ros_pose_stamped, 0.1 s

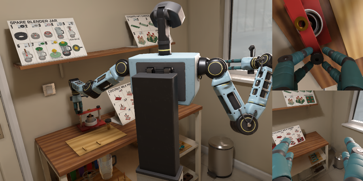R 340 -315 1341, 76 62 -20, 62 -78 -9, 112, tips 19 -66 131, 19 66 131, -19 66 131, -19 -66 131. L 201 747 1010, 0 0 -100, -80 -60 0, 19, tips 19 17 131, 19 -18 131, -19 -17 131, -19 17 131. Base. Camera -948 -330 1588, 85 43 -29, 43 -90 -8
right_pose: {position: {x: 0.3403, y: -0.3147, z: 1.3411}, orientation: {x: -0.740, y: -0.226, z: -0.586, w: 0.239}}
right_gripper: {position: 0.1117}
right_thumb: {thumb_x: 0.0186, thumb_y: -0.0659, thumb_z: 0.1312}
right_index: {index_x: 0.0186, index_y: 0.0657, index_z: 0.1312}
right_middle: {middle_x: -0.0186, middle_y: 0.0657, middle_z: 0.1312}
right_ring: {ring_x: -0.0186, ring_y: -0.0657, ring_z: 0.1312}
left_pose: {position: {x: 0.2009, y: 0.7468, z: 1.0100}, orientation: {x: 0.895, y: -0.446, z: 0.002, w: 0.002}}
left_gripper: {position: 0.0187}
left_thumb: {thumb_x: 0.0190, thumb_y: 0.0172, thumb_z: 0.1314}
left_index: {index_x: 0.0186, index_y: -0.0177, index_z: 0.1309}
left_middle: {middle_x: -0.0186, middle_y: -0.0170, middle_z: 0.1308}
left_ring: {ring_x: -0.0186, ring_y: 0.0174, ring_z: 0.1309}
base: {forward: 0.0000, left: 0.0000, turn_left: 0.000}

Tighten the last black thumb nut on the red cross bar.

right_pose: {position: {x: 0.3401, y: -0.3147, z: 1.3412}, orientation: {x: -0.740, y: -0.226, z: -0.586, w: 0.240}}
left_pose: {position: {x: 0.2011, y: 0.7466, z: 1.0098}, orientation: {x: 0.902, y: -0.433, z: 0.002, w: 0.001}}
left_gripper: {position: 0.0191}
left_thumb: {thumb_x: 0.0190, thumb_y: 0.0174, thumb_z: 0.1315}
left_index: {index_x: 0.0186, index_y: -0.0181, index_z: 0.1311}
left_middle: {middle_x: -0.0186, middle_y: -0.0169, middle_z: 0.1308}
left_ring: {ring_x: -0.0186, ring_y: 0.0179, ring_z: 0.1312}
base: {forward: -0.0001, left: 0.0000, turn_left: 0.000}
